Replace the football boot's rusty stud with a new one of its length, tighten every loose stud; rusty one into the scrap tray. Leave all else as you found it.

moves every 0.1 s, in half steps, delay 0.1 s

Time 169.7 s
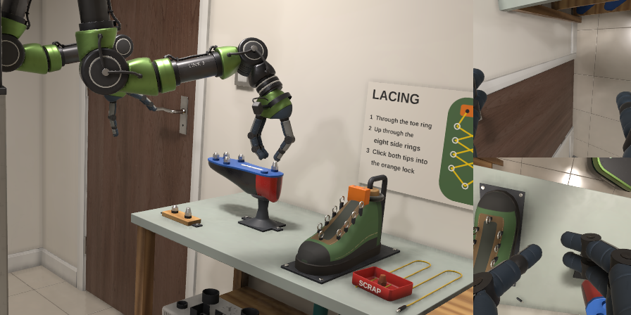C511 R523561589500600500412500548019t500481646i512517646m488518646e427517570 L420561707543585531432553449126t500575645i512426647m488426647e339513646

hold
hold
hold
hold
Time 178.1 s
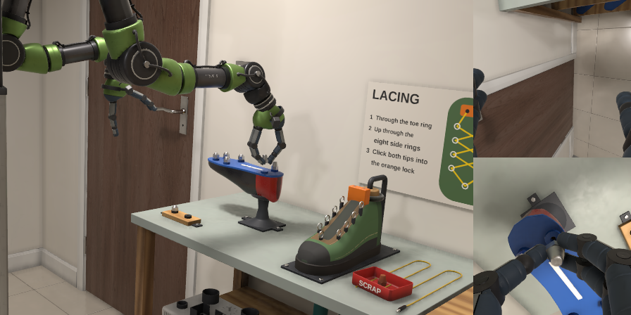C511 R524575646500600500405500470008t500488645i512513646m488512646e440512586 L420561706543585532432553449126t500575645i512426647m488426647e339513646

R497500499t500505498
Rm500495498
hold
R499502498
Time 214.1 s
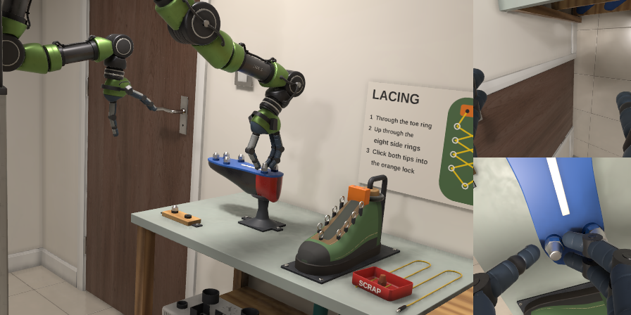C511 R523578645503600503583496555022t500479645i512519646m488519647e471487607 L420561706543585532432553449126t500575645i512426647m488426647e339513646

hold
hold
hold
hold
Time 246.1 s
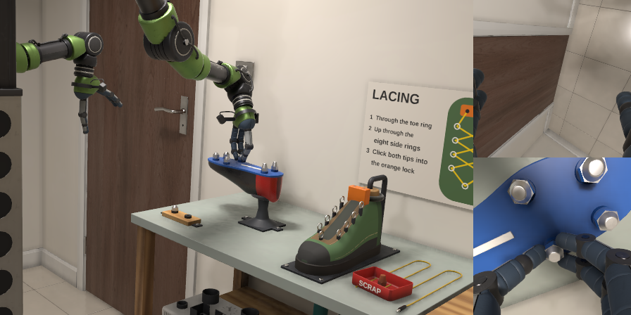C511 R508581680500600502467498594008t500487645i512512645m488512646e455498625 L392561714533585542448553433126t500575645i512426647m488426647e330513634

R496498498504634502500t500508497i500496499m500495498
R497498499504634502500t500506498i500497499m500496498
R497498499501634502500t500505498i500498499
R497498499501634502500t500504499i500499499m500497499
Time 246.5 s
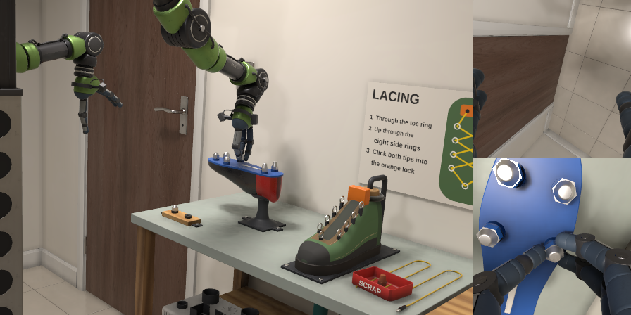C511 R507581680502600504547496588008t500487645i512512646m488512646e465489631 L392561714533585542448553433126t500575645i512426647m488426647e330513634

R498498501499634503500t500503499m500498499
R500498500500634504500t500504499i500498499m500497499
R500498500500636504500t500505498i500497499m500496498
R500498500502636503500t500507497m500495498
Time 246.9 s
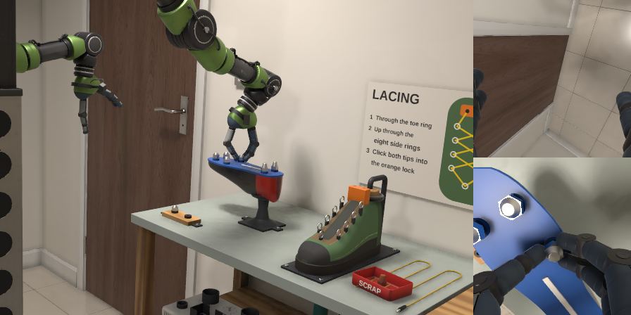C511 R507581680503600500597497524009t500486645i512513645m488512646e469490627 L392561714533585542448553433126t500575645i512426647m488426647e330513634

R500498500502634503500i500497499
R502498499504634502500i500496498
R502498499504634502500t500508497i500495498m500494498
R501498497503636501500
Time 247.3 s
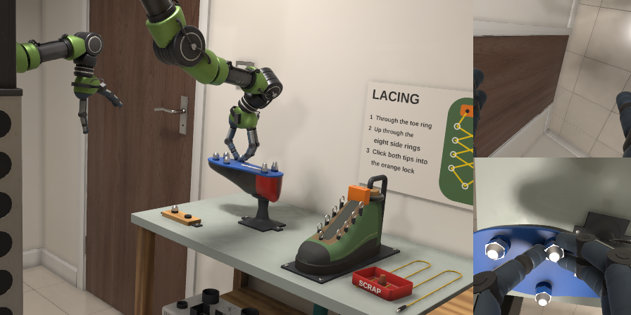C511 R507581680500600499583499445008t500487645i512512645m488512646e463501615 L392561714533585542448553433126t500575645i512426647m488426647e330513634

R501498497502636499500t500509497m500493498
R501498497501636497500m500494498
R501498497502630496500
R501498497503612498500
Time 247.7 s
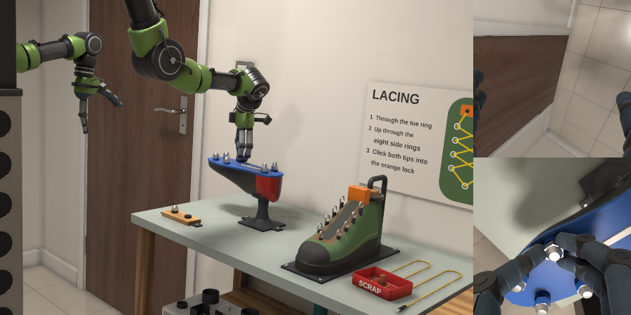C511 R507581681499600499515499401008t500486645i512512645m488511646e451509604 L392561714533585542448553433126t500575645i512426647m488426647e330513634

R501498497503586498500t500507497i500497499m500496498
R501498497502552496500t500506498m500497499
Ri500498499
Rm500497499
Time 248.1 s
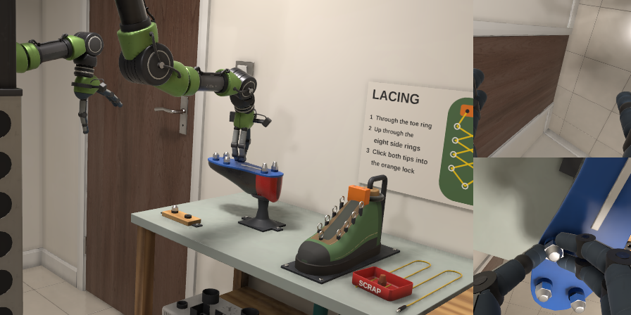C511 R508581681499600501467501406008t500486645i512512645m488511646e445512600 L392561714533585542448553433126t500575645i512426647m488426647e330513634

Rt500504499i500499500m500498500
R498498497m500499500
Rt500503499
R498498497500498500500t500501500i500499500
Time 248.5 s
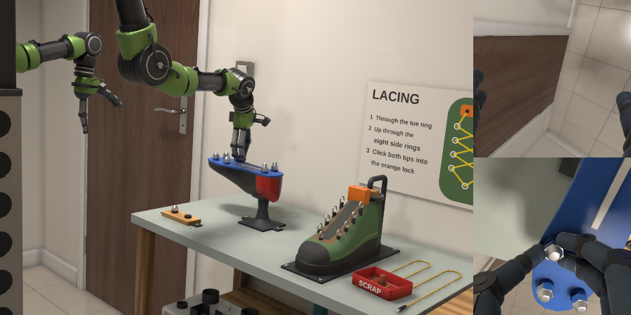C511 R508580681500600501466501406009t500486645i512513646m488512646e444513600 L392561714533585542448553433126t500575645i512426647m488426647e330513635

R498496497500494500500t500499500i500501500m500501500
R498494497500486500500t500498500i500502500m500502500
R498492497500474500500t500497500i500504500m500504500
R499488498500438500500t500497500i500504500m500504500
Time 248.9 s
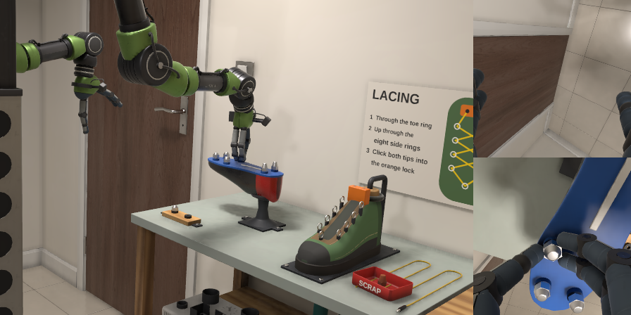C511 R507580680500600501471501404013t500483646i512514646m488513646e444513600 L392561714533585542448553433126t500575645i512426647m488426647e330513635

R499488498497400499500t500498500
R500490500500374500500t500499499i500501500
R500494500500362500500
R500496500501358502500m500502500
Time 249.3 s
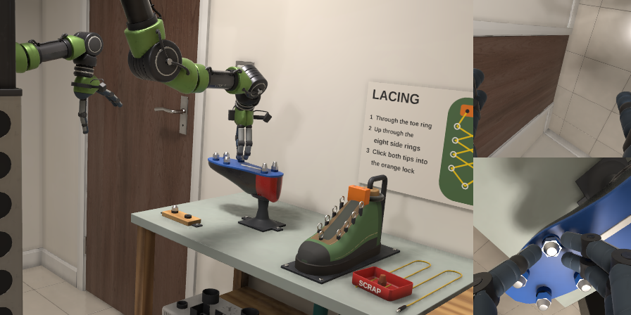C511 R507579680500600499530499405018t500481645i512517646m488516646e450510603 L392561714533585542448553433126t500575645i512426647m488426647e330513635

R497496499500358500500t500499500i500501500m500503500
R496498498500358500500i500502501
R496498498499358498500
R496496498499358498500
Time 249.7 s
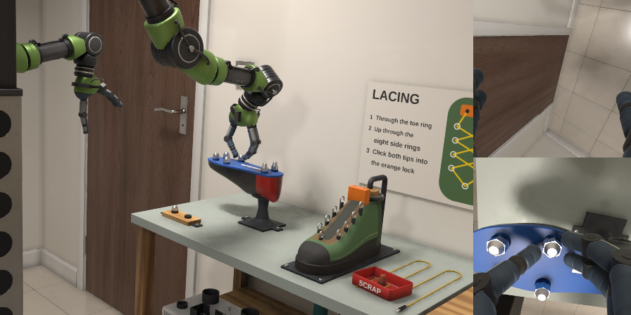C511 R507579680502600500593499463021t500480645i512518646m488519646e461502613 L393561714533585542448553433126t500575645i512426647m488426647e330513635

R496496498500358496500i500501500
R498496497500360496500
R498496497501360497500
R498496497499358498500
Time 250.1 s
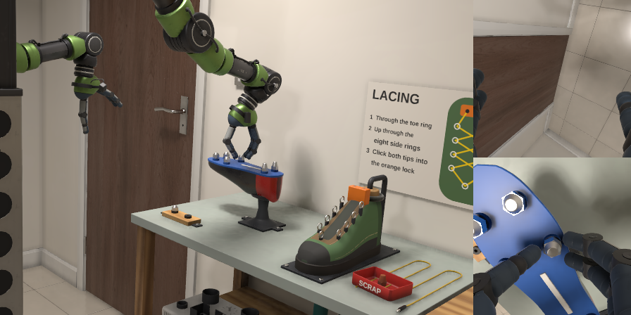C511 R507579680503600503588496548022t500480645i512519646m488519647e467492625 L392561714533585542448553433126t500575645i512426647m488426647e330513634

R498498497497358499500
R498502497497358499500
R499504498496364500500
R498504497494402499500
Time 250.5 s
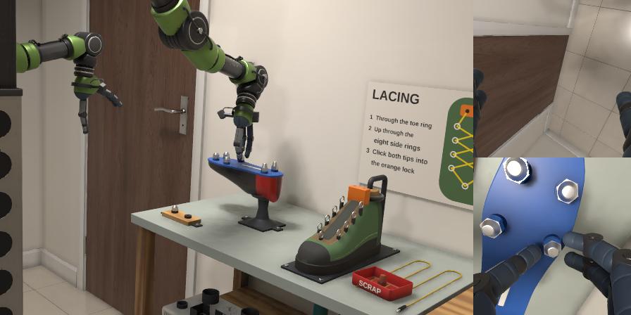C511 R507579680500600504519496598022t500480645i512519646m488519647e464491630 L392561714533585542448553433126t500575645i512426647m488426647e330513634

R498502497497448499500
R501500497499484498500
hold
hold
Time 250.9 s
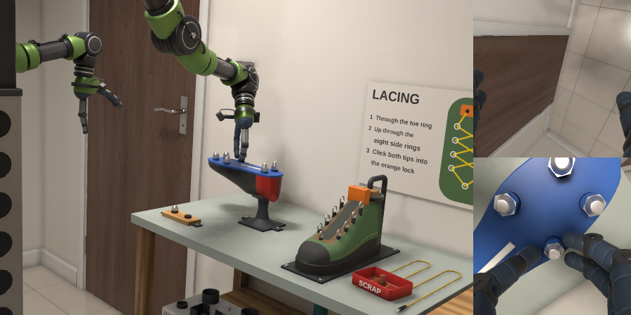C511 R508579680500600502486498599022t500480645i512519646m488519647e459494629 L392561714533585542448553433126t500575645i512426647m488426647e330513634

hold
R496498498
Rt500504500i500495500m500495500
R496502498500504500500
